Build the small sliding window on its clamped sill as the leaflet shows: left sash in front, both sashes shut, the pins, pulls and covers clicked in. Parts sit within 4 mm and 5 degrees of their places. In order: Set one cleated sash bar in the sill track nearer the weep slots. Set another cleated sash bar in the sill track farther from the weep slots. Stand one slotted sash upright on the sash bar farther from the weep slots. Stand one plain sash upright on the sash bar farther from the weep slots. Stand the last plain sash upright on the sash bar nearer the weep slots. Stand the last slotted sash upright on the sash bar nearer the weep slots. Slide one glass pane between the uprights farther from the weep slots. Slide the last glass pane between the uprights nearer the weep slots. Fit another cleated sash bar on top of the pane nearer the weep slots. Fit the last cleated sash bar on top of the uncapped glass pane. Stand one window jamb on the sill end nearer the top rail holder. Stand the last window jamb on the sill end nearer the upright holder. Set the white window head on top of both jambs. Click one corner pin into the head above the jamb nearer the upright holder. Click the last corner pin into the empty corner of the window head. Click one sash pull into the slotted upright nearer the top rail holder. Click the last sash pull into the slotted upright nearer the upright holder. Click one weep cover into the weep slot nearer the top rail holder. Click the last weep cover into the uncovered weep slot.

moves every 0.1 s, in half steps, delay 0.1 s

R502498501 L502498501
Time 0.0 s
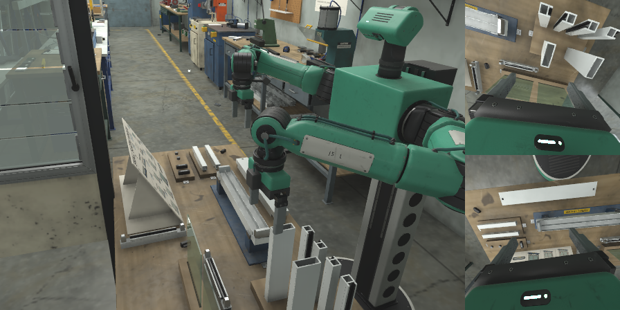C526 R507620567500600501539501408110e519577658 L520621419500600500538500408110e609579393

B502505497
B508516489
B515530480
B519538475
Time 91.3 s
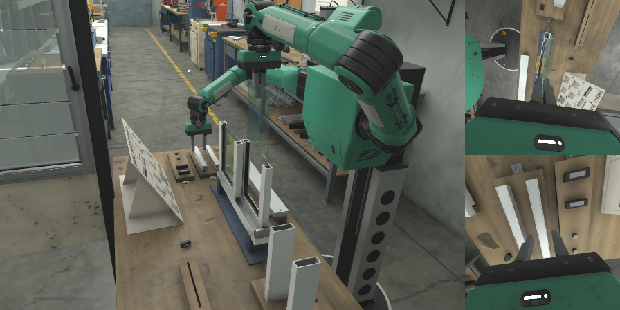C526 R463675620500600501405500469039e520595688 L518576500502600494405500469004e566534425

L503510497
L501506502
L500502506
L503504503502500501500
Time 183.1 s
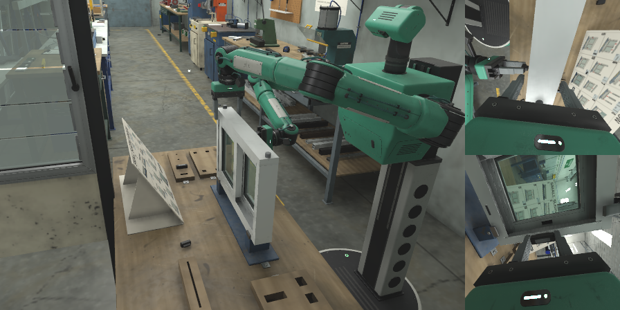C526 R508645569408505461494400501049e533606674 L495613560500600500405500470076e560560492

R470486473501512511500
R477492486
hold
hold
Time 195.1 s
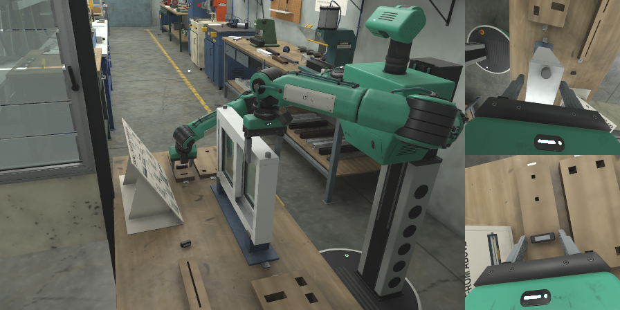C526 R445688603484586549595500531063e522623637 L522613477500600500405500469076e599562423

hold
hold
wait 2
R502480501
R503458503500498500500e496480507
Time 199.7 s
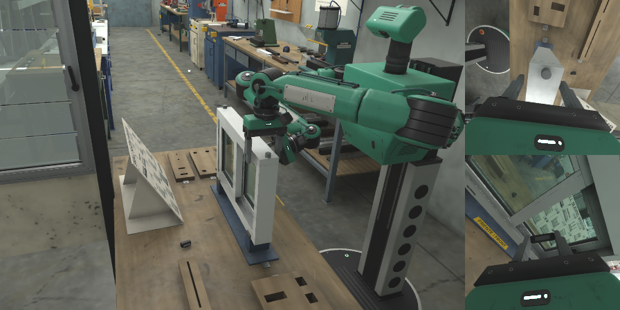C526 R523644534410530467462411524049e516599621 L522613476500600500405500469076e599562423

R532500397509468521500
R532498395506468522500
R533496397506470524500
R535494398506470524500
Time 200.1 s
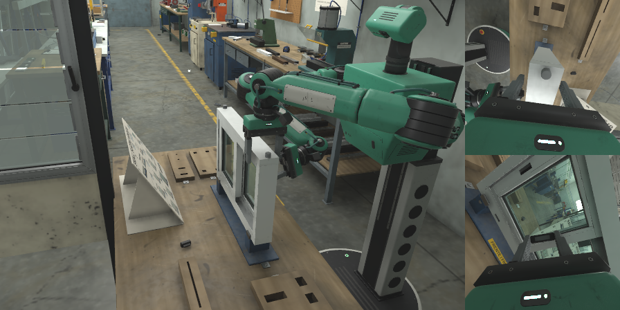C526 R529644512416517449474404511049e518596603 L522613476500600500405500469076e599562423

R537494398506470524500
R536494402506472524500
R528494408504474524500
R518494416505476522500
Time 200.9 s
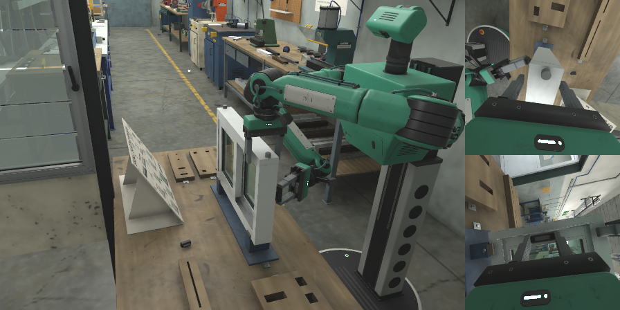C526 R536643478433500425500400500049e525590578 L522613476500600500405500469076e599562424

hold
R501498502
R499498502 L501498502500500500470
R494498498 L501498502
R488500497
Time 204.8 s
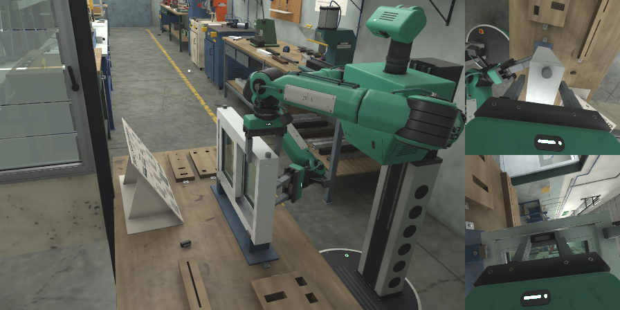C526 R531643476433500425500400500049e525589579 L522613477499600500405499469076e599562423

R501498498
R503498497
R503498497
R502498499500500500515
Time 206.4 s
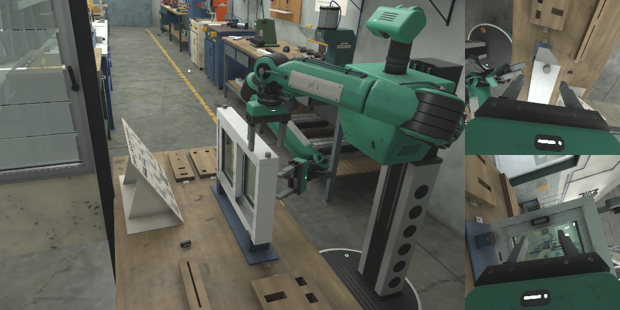C526 R536643491432497427494401509064e522591585 L524603474498600500407498464076e601559423

R468500572465506483484e480548582 L559494427502470509500e582512449
R467500570465506483500e483560595 L565496420501468511500e590518449
R466500572463504482500e489572605 L563498417501466511500e593522454
R468502574463504484500e497564596 L563496417500466508500
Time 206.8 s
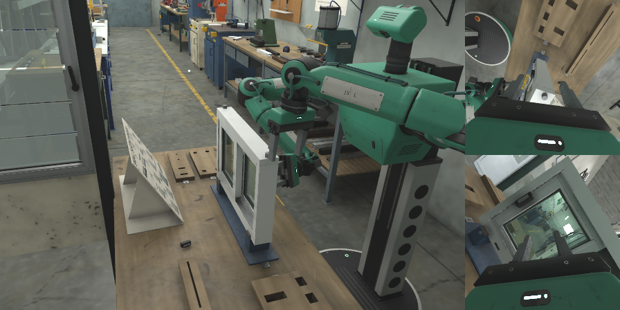C526 R529643506428489432482408534048e518601602 L536602457491600500417492445076e619560413

R467504576465504484500 L563496417500466508500
R472504575465504484500 L561494417502468509500
R474504576462502486500e510540587 L560496414502468509500
R473506578462502486500e519552600 L561494417500466508500
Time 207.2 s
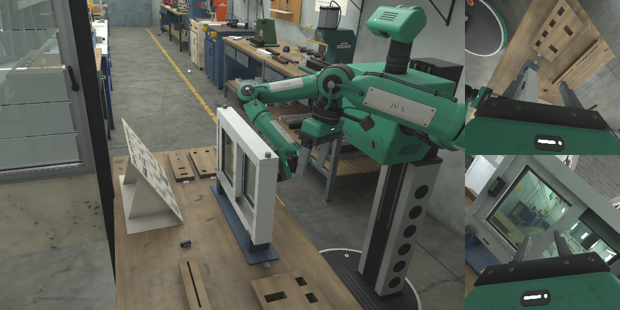C526 R523645521424481438472422557048e518611621 L549601439484599499433488426076e639567405

R474506582463502484500e522542595 L561492419500466508500
R476506583463502484500e521526584 L558492422500468508500
R477506581465502484500e519512575 L554492428500472508500
R477506581465502483500e523510570 L544494443500478506500
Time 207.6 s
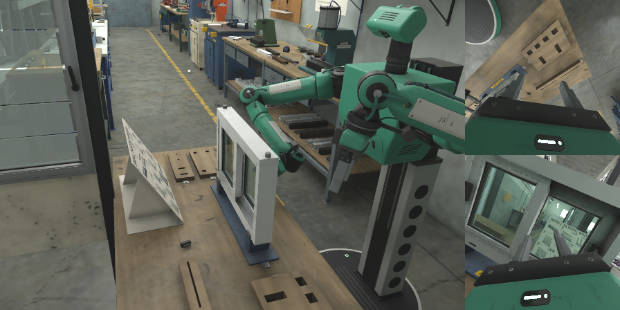C526 R517646538421474444465444575048e522620641 L561600421478598495454485412076e657575402

R477506581465502483500e525508569 L528496464499484504500
R475506580465504483500e526506565 L512496485
R475506580465504483500e527502561 L504496499
R477506579463504482500e528502559 L501498502500500500500
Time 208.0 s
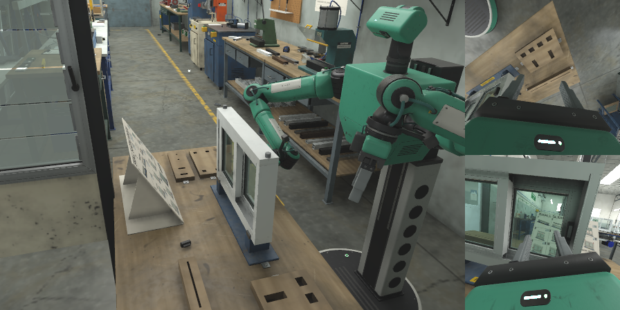C526 R512647554416472453461470587048e527621656 L566600414476597492463484409076e665579402

R478506577463506482500e528502557
R478504577465508483500e529500553
R476502574465508483500e530496551
R476504574465508483500e530496549
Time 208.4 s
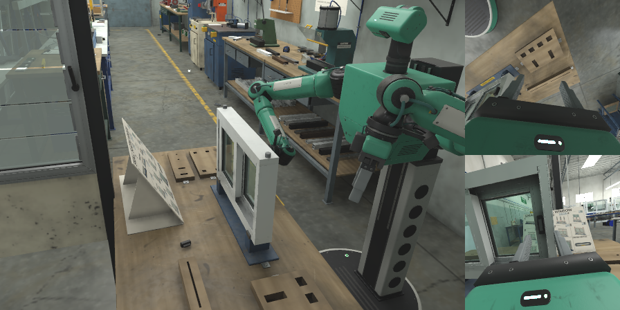C526 R507649570411473463462498593048e533621669 L566600414476597493463484408076e665579402

R477504572465508484500e528494543
R479504571465510484500
R480502569467510485500
R480502569467512485500
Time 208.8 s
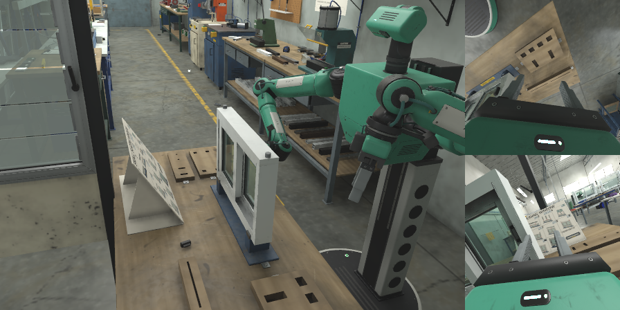C526 R502650585406477476470526592048e540620679 L566600414476597493463484408076e665579402

R480502569464512486500
R482502568464514488500e521490528
R483500566466514489500
R483502564466514489500
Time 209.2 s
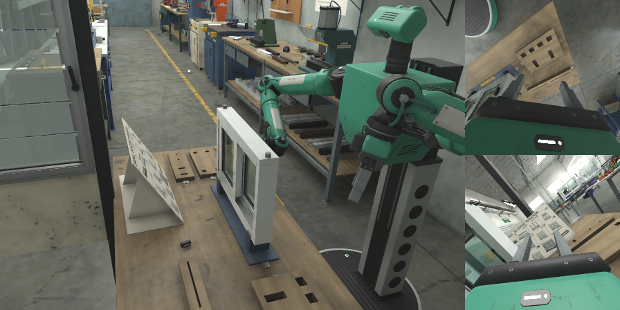C526 R497650599402482490481551584048e546618686 L566600414476597493463484408076e665579402

R486502562465516491500
R488504561465516491500
R488506561465516491500
R489508559465516491500
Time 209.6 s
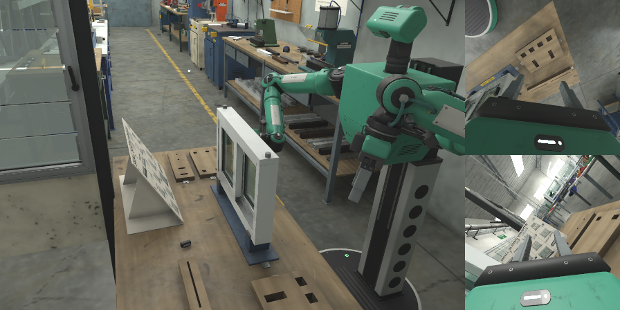C526 R494651612401488504494572569048e551616692 L566600414476597493463484408076e665579402

R490510555465516491500e513488514
R492512554465518491500
R492512552465518493500
R493514550465518493500
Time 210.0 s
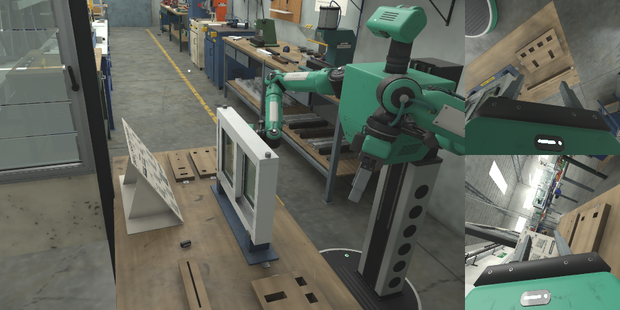C526 R491654624402498518507587548048e555614696 L566600414476597493463484408076e665579402

R493516550467518493500
R496518547467518493500
R496518545466518495500
R497518543466518495500
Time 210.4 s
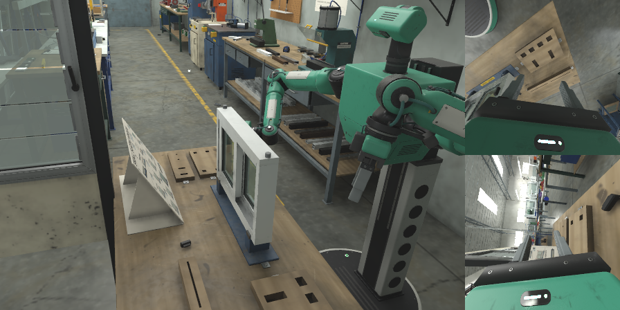C526 R490658634405509530516596523048e558613699 L566600414476597493463484409076e665579402

R500520539466518495500
R500520537464518495500
R501522535466520495500
R501522533466520495500
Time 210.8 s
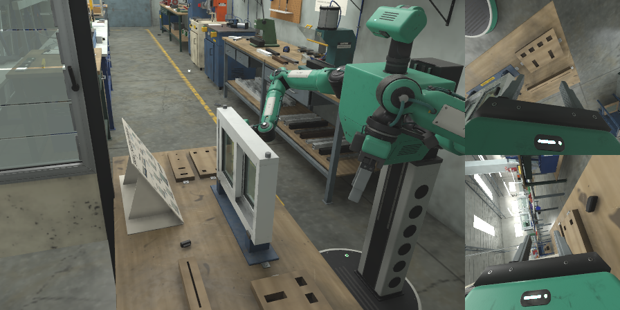C526 R489662642410521539521598496048e561612701 L566600414476597493463484409076e665579402

R504522532466520495500
R504520530466520497500e503488503
R505522526468520498500
R504520524468522498500
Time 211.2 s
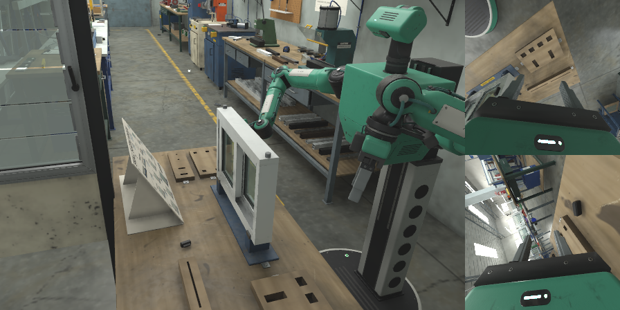C526 R490667649417534545521593469048e563610703 L566600415477597493463484409076e665579402

R505522522468522498500
R508522519468522498500
R508520517468522498500
R508520517468522498500
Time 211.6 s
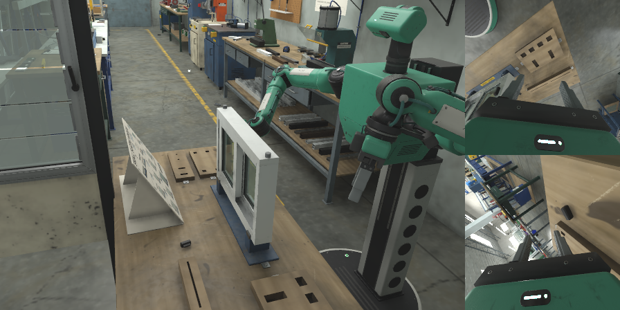C526 R491672653426546548515582445048e565609704 L566600414477597493463484409076e665579402

R507520514468522498500
R508520510469524498500
R506518508469524500500
R509518506469524500500
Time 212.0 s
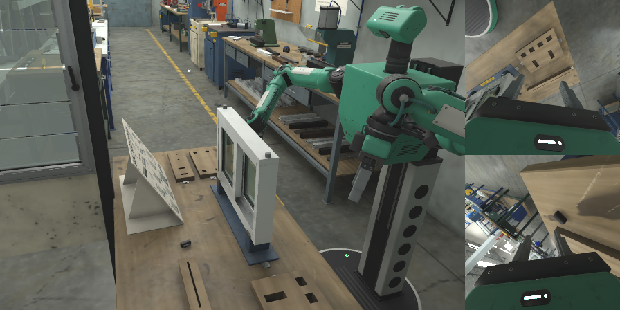C526 R492676655435558548505567426048e566608705 L566600415476597493463484409076e665579402

R509516504469524500500
R508514502469524498500
R506512500469524500500
R507512498469524500500
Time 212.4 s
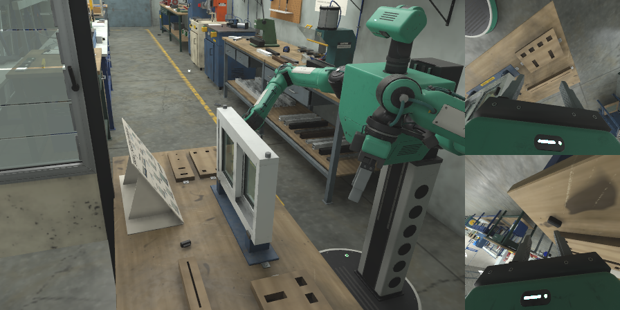C526 R493680656443569544491548413048e567607706 L566600415476597493463484409076e665579402

R505512497469524500500
R505512495469524500500
R506510493469526500500
R504508491469526498500
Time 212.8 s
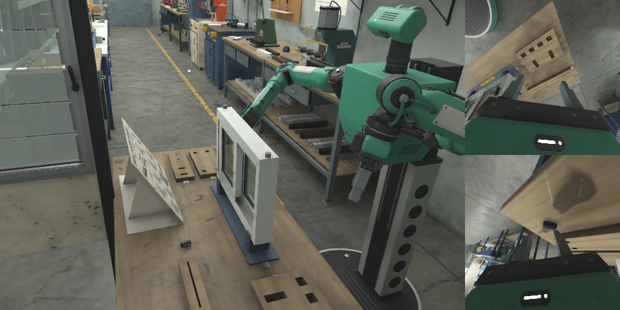C526 R494683655450579537474527407048e569606707 L566600415477597493463484409076e665579402

R504506493473524499500
R501502496484514500500
hold
hold
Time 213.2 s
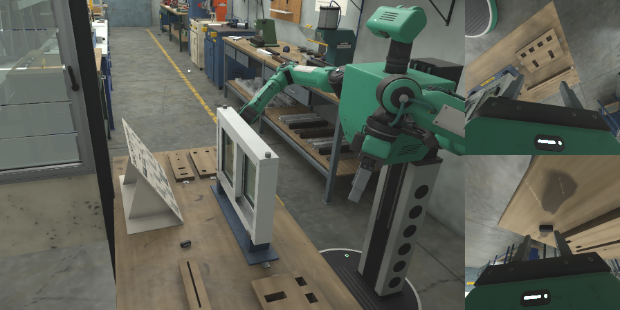C526 R494684654456584531461513409048e569605707 L566600415477597493463484409076e665579402

R502498499500500500500
hold
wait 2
R502500499 L504498499
hold
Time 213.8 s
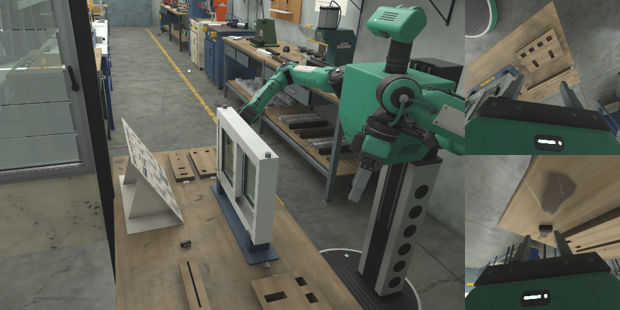C526 R494684654456584531461513409048e569605707 L566600415477597493463484409076e665579402

hold
L502498501
hold
R502498499494506500500
R502500494484514500500
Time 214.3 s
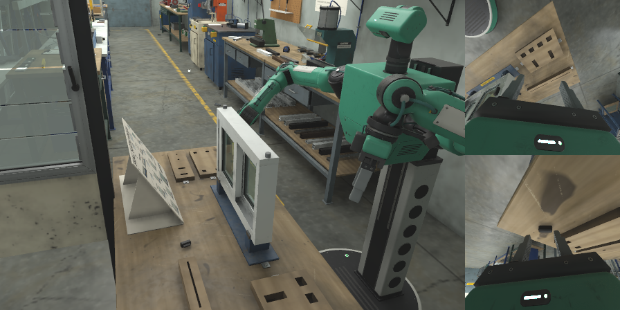C526 R494684653456584531461513409048e569605707 L566600414476597493463484409076e665579402

R500502492479518501500
R500500492483516502500
R502498494490510499500
hold
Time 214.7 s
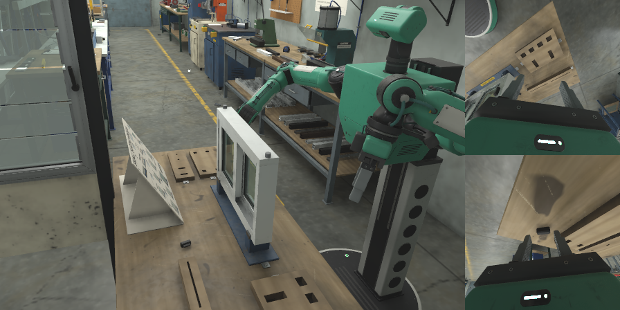C526 R494685652458587525452502413048e570605708 L566600414476597493463484409076e665579402

hold
hold
R495516505
R487532509499500502500
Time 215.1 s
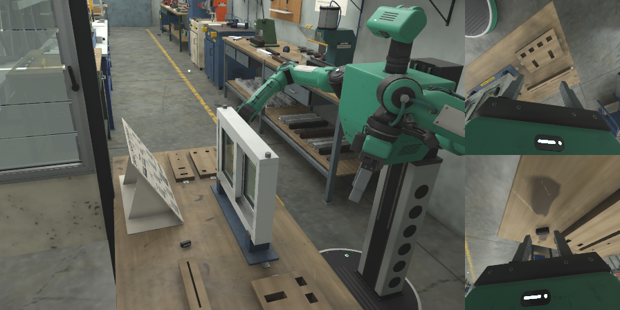C526 R494685651459588524450501413048e570605708 L566600414477597493463484409076e665579402

R484538512
R487532511
R494518507
hold
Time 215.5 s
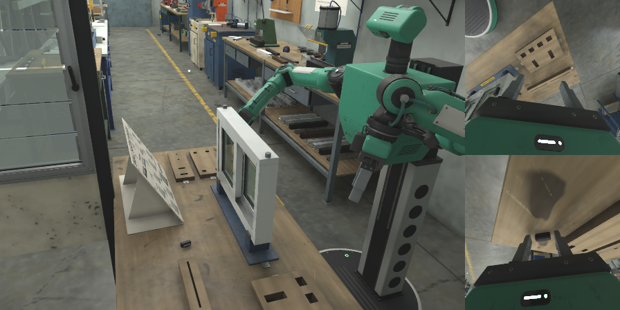C526 R491692654459588524450500413048e568608706 L566600414477597493463484409076e665579402

hold
R502498501500500500476
hold
hold
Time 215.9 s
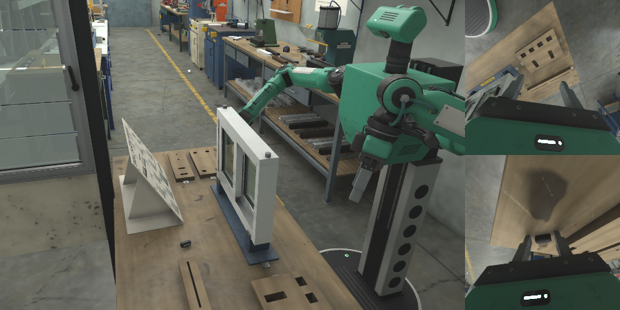C526 R491693654459588524450500413040e568608706 L566600414476597493463484409076e665579402

hold
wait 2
R502480501
R503464497
R506462487e498486501
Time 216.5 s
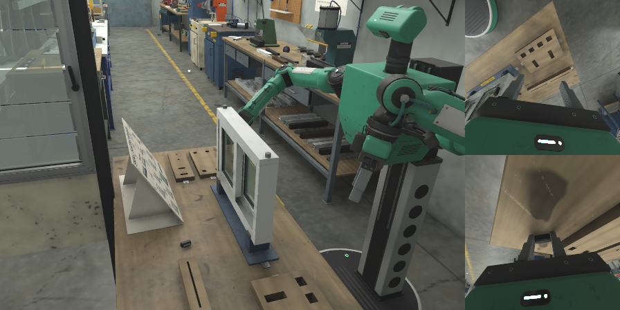C526 R491692654459588524450500413033e568607706 L566600414477597493463484409076e665579402

R510470470500498500500
R518476439500492500500
R527482412500486500500
R532484395500478500500
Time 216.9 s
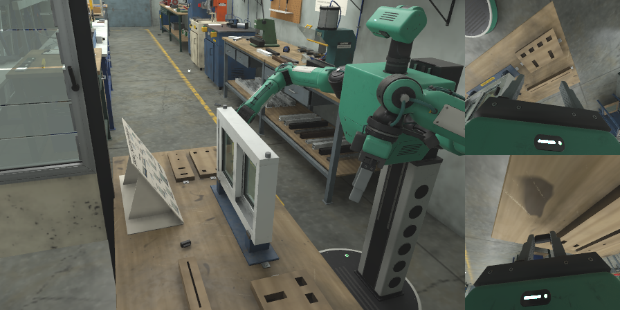C526 R493685647458588523452500412033e567606706 L566600414476597493463484409076e665579402

R534486389500474500500
R534488389500472500500
R534488389500472500500e450530456
R534488387500470500500e447530449
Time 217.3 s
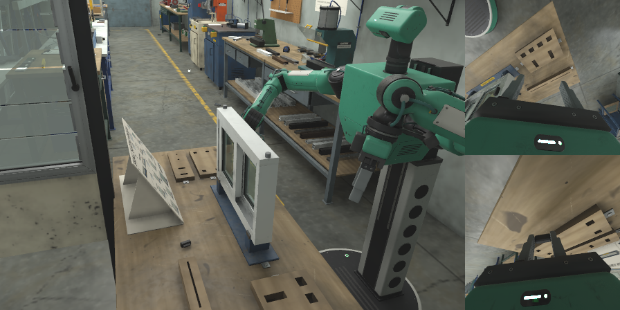C526 R499682624455588516468501405033e559613699 L566600414477597493463484409076e665579402

R534488387500470500500e447532443
R534490389500472500500e447534441
R534490389498472499500e448534432
R535492389498472499500e449534427
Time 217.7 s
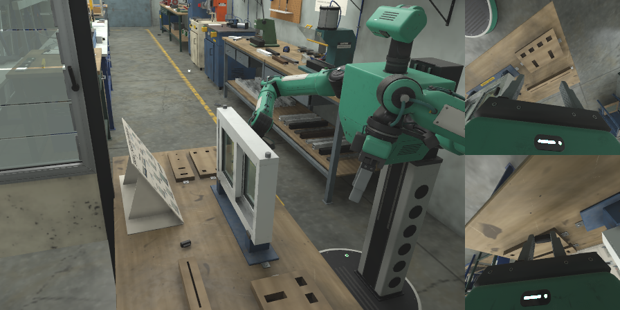C526 R506680600453588506489501401033e548620687 L566600414477597493463484409076e665579402

R536492387500470500500e451534421
R534492387499470502500e452530415
R528494387500472500500e455528412
R514492392500472500500e460520411
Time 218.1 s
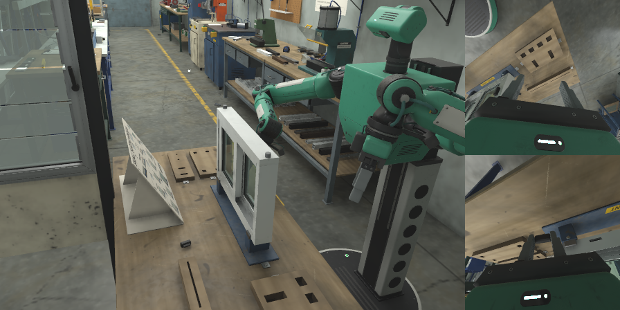C526 R513679576452588495510500401033e537627671 L566600414476597493463484409076e665579402

R502490399498474499500e464508418
R496490422498480499500
R493492448498486499500
R494494476
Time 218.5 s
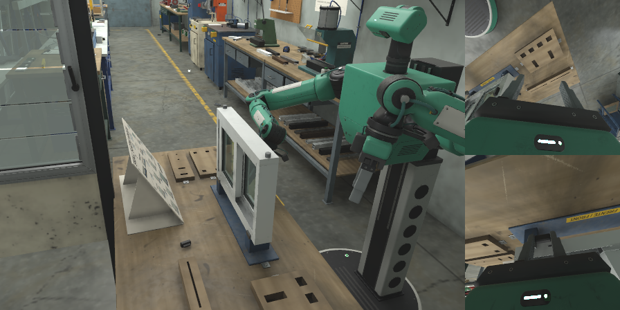C526 R514677555454588487528501404033e529629654 L566600414477597493463484408076e665579402

R497498495499498502500
hold
hold
hold
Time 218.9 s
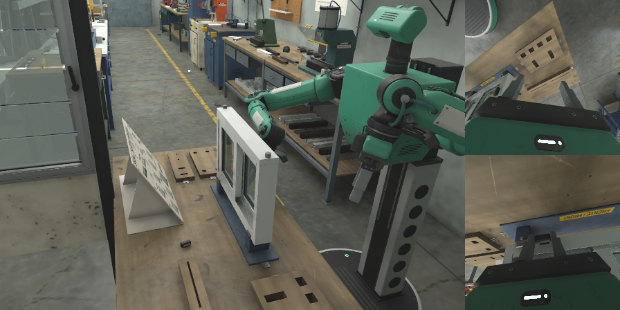C526 R513677551454588485531500405033e529629651 L566600414476597493463484409076e665579402

hold
hold
R501498504
hold
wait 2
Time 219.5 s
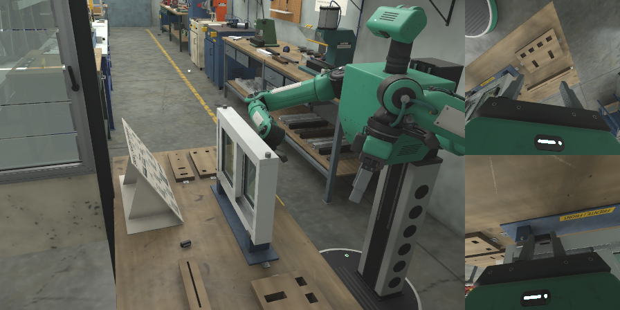C526 R513677551454588485531500405033e529629652 L566600414476597493463484408076e665579402

R492500500
R484502498
R483500495501500498500
R485498496
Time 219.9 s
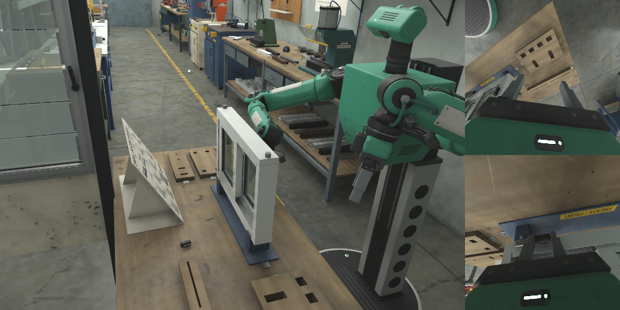C526 R511677551454588486531501405033e528629651 L566600414476597493463484408076e665579402

R490498497
hold
hold
hold
R494498500
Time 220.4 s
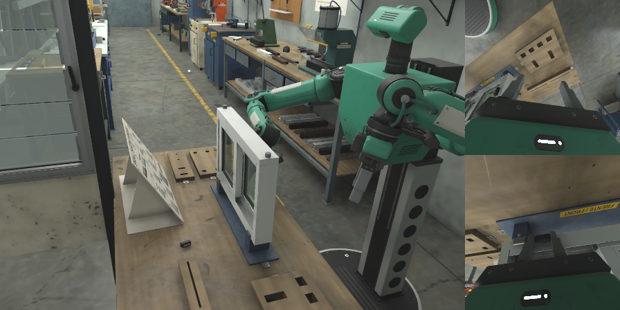C526 R509677550455588486531500405033e528629650 L566600414476597493463484408076e665579402

R486498498
R478498496
R472498495
hold
